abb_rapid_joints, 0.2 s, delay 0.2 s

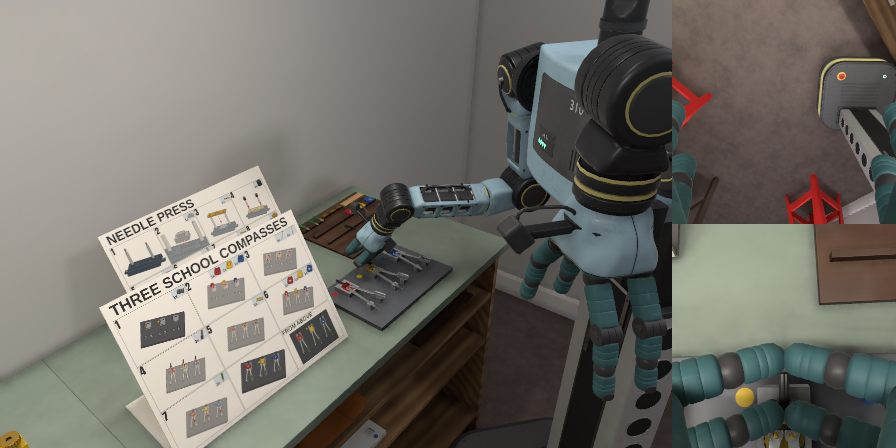R joints -14 4 -1 111 -21 -79 146, 406 -327 45, 31 -40 -86, -79 -62 0, 0, tips 19 -7 108, 19 7 108, -19 8 109, -19 -8 109. L joints 20 120 -6 105 -59 97 -80, 352 448 468, 0 0 -100, 0 -100 0, 112, tips 19 66 131, 19 -66 131, -19 -66 131, -19 66 131. Torso joints 793. Base. Camera 622 794 814, -12 -85 -51, -98 17 -5
T_ROB_R: MoveAbsJ [-14.1,3.6,-1.4,110.7,-21.4,-78.8,145.5], vmax, fine, tool0;
T_ROB_R: g_MoveTo 0.0;
T_ROB_R: Set_thumb [18.6,-6.6,108.1];
T_ROB_R: Set_index [18.6,7.1,108.0];
T_ROB_R: Set_middle [-18.6,7.9,108.8];
T_ROB_R: Set_ring [-18.6,-7.9,108.8];
T_ROB_L: MoveAbsJ [19.9,119.8,-6.1,104.8,-58.6,97.2,-80.1], vmax, fine, tool0;
T_ROB_L: g_MoveTo 111.7;
T_ROB_L: Set_thumb [18.6,66.1,131.1];
T_ROB_L: Set_index [18.6,-66.1,131.0];
T_ROB_L: Set_middle [-18.6,-66.1,131.0];
T_ROB_L: Set_ring [-18.6,66.1,131.0];
Set_torso [793.4];
Set_base [0.0,0.0,0.0];

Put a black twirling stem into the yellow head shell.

T_ROB_R: MoveAbsJ [-14.3,3.7,-1.4,109.4,-21.4,-77.3,145.7], vmax, fine, tool0;
T_ROB_R: g_MoveTo 0.3;
T_ROB_R: Set_thumb [18.6,-6.3,107.9];
T_ROB_R: Set_index [18.6,6.9,107.5];
T_ROB_R: Set_middle [-18.6,5.8,107.6];
T_ROB_R: Set_ring [-18.6,-6.3,107.6];
Set_base [0.0,0.1,0.0];
